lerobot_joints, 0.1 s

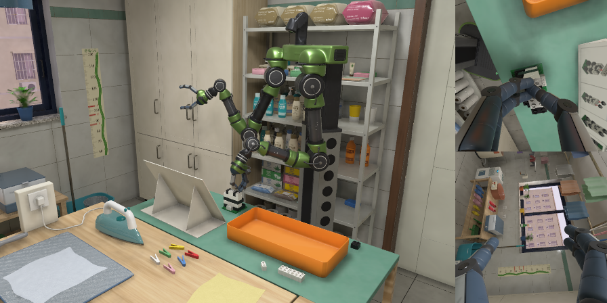R joints 14 17 139 0 -106 0, 609 -354 514, 97 -25 0, 0 0 100, 106, tips 0 -63 146, 12 61 147, -12 61 147. L joints -13 -16 126 -19 -74 -152, 413 181 122, 0 0 -100, 96 27 0, 0, tips 0 1 143, 12 -5 142, -12 -5 142. Torso joints 672. Base. Camera 895 1832 840, -24 -93 -29, -97 25 0
{"right_j1.pos": 14.2, "right_j2.pos": 17.2, "right_j3.pos": 138.9, "right_j4.pos": 0.0, "right_j5.pos": -105.9, "right_j6.pos": 0.0, "right_grip.pos": 84, "right_thumb_x.pos": 0.0, "right_thumb_y.pos": -62.6, "right_thumb_z.pos": 145.8, "right_index_x.pos": 11.5, "right_index_y.pos": 60.9, "right_index_z.pos": 146.5, "right_middle_x.pos": -11.5, "right_middle_y.pos": 61.0, "right_middle_z.pos": 146.6, "left_j1.pos": -12.7, "left_j2.pos": -15.6, "left_j3.pos": 125.8, "left_j4.pos": -18.7, "left_j5.pos": -74.5, "left_j6.pos": -152.1, "left_grip.pos": 0, "left_thumb_x.pos": 0.0, "left_thumb_y.pos": 1.1, "left_thumb_z.pos": 143.1, "left_index_x.pos": 11.5, "left_index_y.pos": -4.5, "left_index_z.pos": 142.4, "left_middle_x.pos": -11.5, "left_middle_y.pos": -4.5, "left_middle_z.pos": 142.0, "t1.pos": 671.8, "forward.pos": 0.0, "left.pos": 0.0, "turn_left.pos": 0.0}

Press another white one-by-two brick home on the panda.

{"right_j1.pos": 14.3, "right_j2.pos": 17.2, "right_j3.pos": 139.1, "right_j4.pos": 0.0, "right_j5.pos": -106.0, "right_j6.pos": -0.1, "right_grip.pos": 84, "right_thumb_x.pos": 0.0, "right_thumb_y.pos": -62.5, "right_thumb_z.pos": 145.9, "right_index_x.pos": 11.5, "right_index_y.pos": 60.8, "right_index_z.pos": 146.5, "right_middle_x.pos": -11.5, "right_middle_y.pos": 60.8, "right_middle_z.pos": 146.6, "left_j1.pos": -15.5, "left_j2.pos": -13.6, "left_j3.pos": 127.7, "left_j4.pos": -20.1, "left_j5.pos": -79.1, "left_j6.pos": -151.0, "left_grip.pos": 0, "left_thumb_x.pos": 0.0, "left_thumb_y.pos": -0.1, "left_thumb_z.pos": 141.1, "left_index_x.pos": 11.5, "left_index_y.pos": 2.6, "left_index_z.pos": 139.1, "left_middle_x.pos": -11.5, "left_middle_y.pos": 2.5, "left_middle_z.pos": 139.0, "t1.pos": 672.0, "forward.pos": 0.0, "left.pos": 0.0, "turn_left.pos": 0.0}
